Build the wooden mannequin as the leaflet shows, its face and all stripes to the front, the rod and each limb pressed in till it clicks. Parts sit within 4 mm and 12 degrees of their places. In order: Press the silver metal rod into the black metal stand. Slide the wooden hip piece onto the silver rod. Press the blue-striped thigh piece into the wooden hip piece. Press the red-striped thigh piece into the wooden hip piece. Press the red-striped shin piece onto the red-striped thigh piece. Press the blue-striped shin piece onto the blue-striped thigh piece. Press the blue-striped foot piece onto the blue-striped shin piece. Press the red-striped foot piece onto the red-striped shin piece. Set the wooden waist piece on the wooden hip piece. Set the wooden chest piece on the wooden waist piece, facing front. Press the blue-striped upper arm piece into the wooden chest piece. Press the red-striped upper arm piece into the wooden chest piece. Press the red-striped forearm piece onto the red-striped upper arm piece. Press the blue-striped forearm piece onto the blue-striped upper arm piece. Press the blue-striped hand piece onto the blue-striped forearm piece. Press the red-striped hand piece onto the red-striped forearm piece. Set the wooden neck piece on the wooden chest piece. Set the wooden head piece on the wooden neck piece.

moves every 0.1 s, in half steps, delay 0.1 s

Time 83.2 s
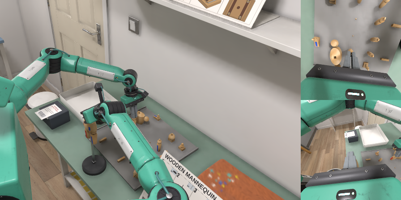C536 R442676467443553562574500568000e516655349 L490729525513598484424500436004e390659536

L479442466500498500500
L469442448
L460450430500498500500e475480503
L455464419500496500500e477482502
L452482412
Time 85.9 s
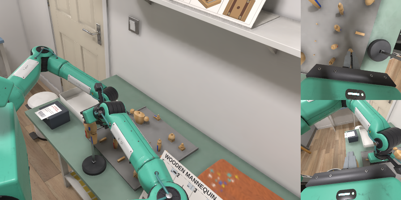C536 R442676466443553562574500568000e516655349 L469732489515598484427500431004e380658538

hold
L499498498500500500516
hold
hold
hold
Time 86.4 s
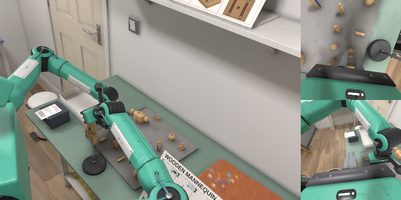C536 R442676466443553562574500568000e516655349 L469732489515598485427500431020e380658538

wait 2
L497478499
L496460502
R498498496 L496456502496502497500
L495468498491504495500
L496486497482508491500
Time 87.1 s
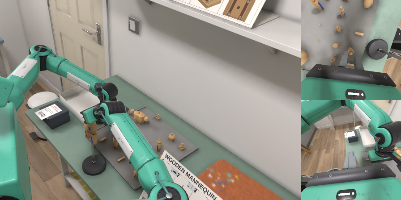C536 R442676466443553562574500568000e516655349 L469726489515597483427500432020e378657538

L500498496473512486500
L502506495469512481500
L502506495470512479500
L502508495470512479500
L501508493470512479500
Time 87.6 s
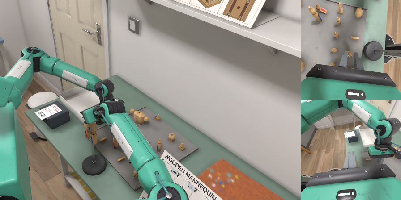C536 R442676466443553562574500568000e516655349 L469726489525589461421496439020e368661538

L502506495470512479500
L502506495472512478500
L502504495471510476500
L501506493472508478516
L499508494478506482500
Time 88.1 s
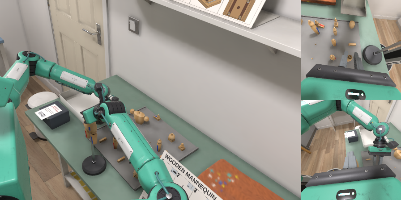C536 R442676466443553563574500568000e516655349 L470728488536566434413498450020e361667538

L500512496487504486500
L500508496495502494500
hold
hold
hold
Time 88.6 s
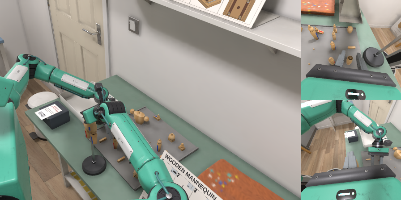C536 R442676466443553562574500568000e516655349 L470730487539558428412500452036e361669537

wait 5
L499512498
L499526498
L499536498e518510500
L499536498e518508500
L499528498
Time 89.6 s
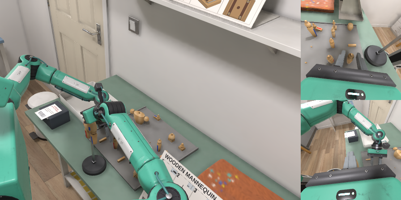C536 R442676466443553562574500568000e516655349 L470736487539558428412500452036e362670537

L498520496
L499510498499498498500
hold
L499498498500500500500
L499496498500500500464
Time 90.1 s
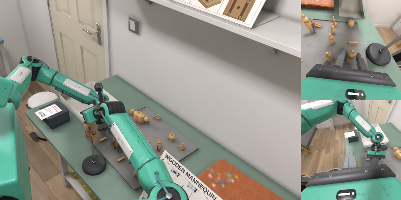C536 R442676466443553562574500568000e516655349 L470740487540557428412501452036e363672537

hold
hold
hold
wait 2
L498478496
L498458496
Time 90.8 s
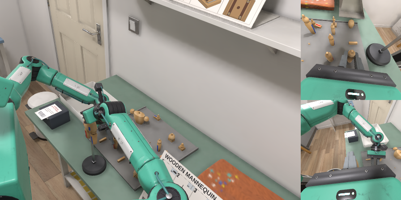C536 R442676466443553562574500568000e516655349 L470740487540557428412500452021e363672537

L491452495
L478458491
L452464483502502499500
L428468474
L412468468
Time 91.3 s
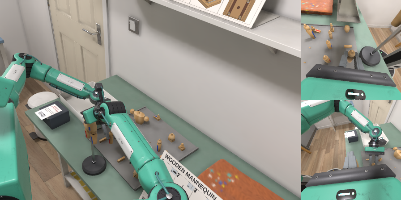C536 R442676466443553562574500568000e516655349 L461729484540558429412501452021e352667536

L405466467
L412468468501502497500
L426472471
L449480471
L471486467
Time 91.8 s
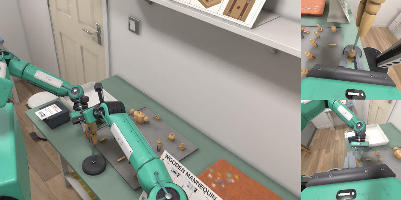C536 R442676466443553563574500568000e516655349 L441722477540557429412503452021e332660531

L495492465
L509496467
L509498476
hold
hold
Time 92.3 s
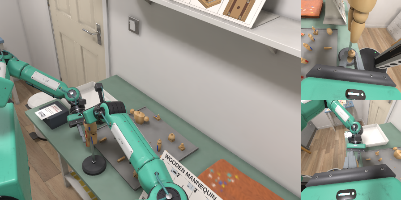C536 R442676466443553562574500568000e516655349 L441721471540557428412503453021e333661531

hold
hold
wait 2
R498504496499500498500 L508498483502500499500
R499510498496500497500 L515498466
R499512498496500495500 L518500463
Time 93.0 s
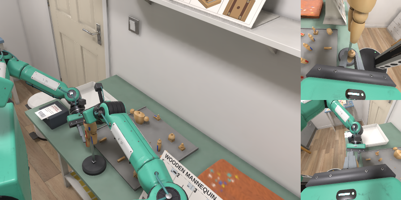C536 R442677466443554562574500568000e515655349 L442721469540558429412503453021e336662532

R499510498 L514500469
R498506496 L507498481
R498500496499500498500
hold
hold
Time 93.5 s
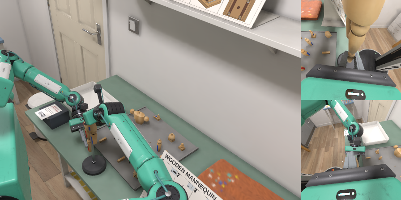C536 R442679466444556561574500568000e515654350 L445721464540558429412503453021e339663533

hold
hold
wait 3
R498500496500502500500 L499496498
R498502496 L499492498
L499490498
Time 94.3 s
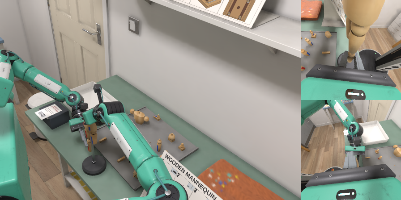C536 R442679466445557561574500567000e515653350 L445721464540558429412503453021e339663533

R498502496 L497490499500502500500
R499506498 L497490499
R499508498 L499490498
hold
hold
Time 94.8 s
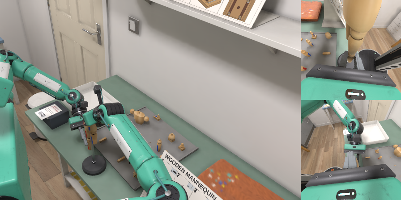C536 R442680467445556561574500567000e515654350 L445719464540558428411503454021e338662533

R498502496498500501500
hold
hold
L499494498
R499504498 L499490498
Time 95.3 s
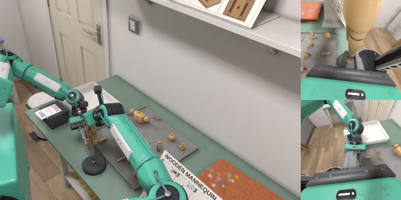C536 R442680466445556561574500567000e515654350 L445719464539558428411503454021e338662533

R498506496 L499488498
R498508496 L499488498
R498510496
hold
hold
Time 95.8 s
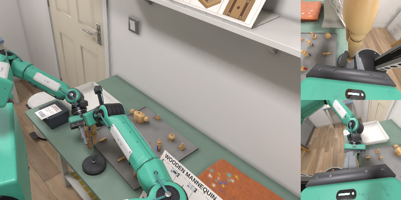C536 R442680466444556562574500567000e515655350 L445718464539558429411503454021e338662533

R498502496 L499494498
R496494497 L499498498
R496482497 L499500498
R496472497 L499504498
R499478498 L498504496
hold
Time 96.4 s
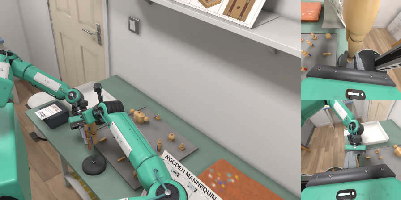C536 R442677466445557561574500567000e515653350 L445718464540557428411504454021e338662533

hold
hold
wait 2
L497502499503500501515
hold
hold
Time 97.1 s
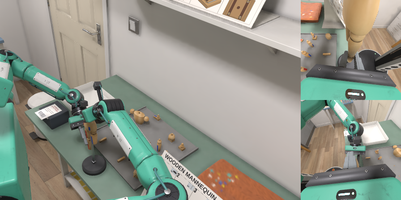C536 R442677466445557561574500567000e515652350 L445718464540557429411504454026e338662533

L498500496500500500500
hold
hold
hold
R509480496503500501500 L491498513
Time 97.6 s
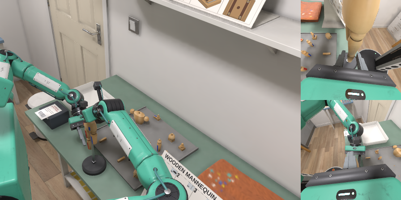C536 R442677467445557561574500567000e515652350 L445718464540558429412504454036e338662533

R518462496504500503500 L482498528
R522456496504500503500 L481498540501498502500
R519460498504500503536 L486498542504498503500
R519464498 L502496541507498506500
R519468498501500502500 L524494537511498508500
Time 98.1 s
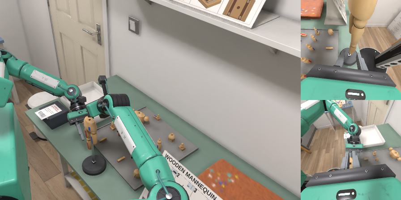C536 R447668466444554562574500567021e516652348 L441718473540559430412503453036e333660531

R525466497504500503500 L553492533514498511500
R533462495504500503500 L577490528517496512484
R542462496504500505500 L592488521518494514500e604512528
R547466498504498505500 L598488516520494515500e616504525
R554480497504500505500 L601486512522494514500e626498518
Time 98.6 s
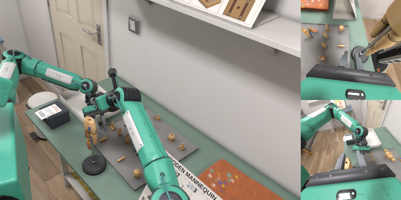C536 R455659466442551564574501567036e516652345 L459716481535572440413500450020e347663536

R558494497504500503500 L602488510522494514500e627494511
R556508498504500503500 L601488508520492515500e627492502
R551520500506500504500 L598488507520492515500e625492494
R545530501 L600490506522492514500e626484487
R541538503504500503500 L602492505521492512500
